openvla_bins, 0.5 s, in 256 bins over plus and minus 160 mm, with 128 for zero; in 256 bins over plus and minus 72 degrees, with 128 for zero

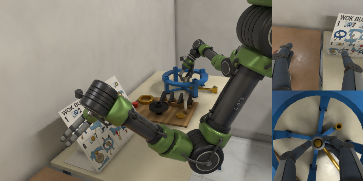R 328 -83 1681, -7 77 64, 84 -30 46, 28, tips 0 -23 145, 12 21 146, -12 22 147. L -178 125 822, -53 59 61, 47 -39 79, 126, tips 0 75 145, 12 -74 147, -12 -74 147. Base. Camera 719, -8 -91 -41

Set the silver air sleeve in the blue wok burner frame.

129 137 132 128 128 128 27 128 128 128 128 128 128 128 128 128 128 128 128 128 128 128 255 128 128 128 128 128 128 128 128 128 128 128 128
